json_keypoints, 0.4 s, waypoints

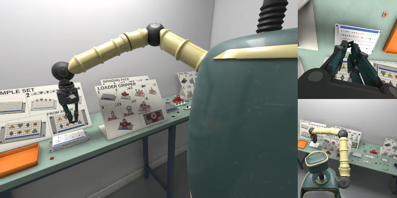R 731 211 1006, 8 -4 -100, 39 92 0, 12. Base. Camera 35 418 1276, 64 -72 -28, -75 -66 -2
{"arm": {"points": [721.5, 215.3, 1125.9, 724.6, 195.9, 1006.4, 737.1, 225.7, 1006.3]}, "base": [0.0, 0.0, 0.000]}

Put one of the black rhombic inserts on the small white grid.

{"arm": {"points": [761.2, 223.1, 1086.5, 773.4, 209.7, 966.9, 770.9, 239.1, 967.0]}, "base": [-0.1, 0.0, 0.000]}
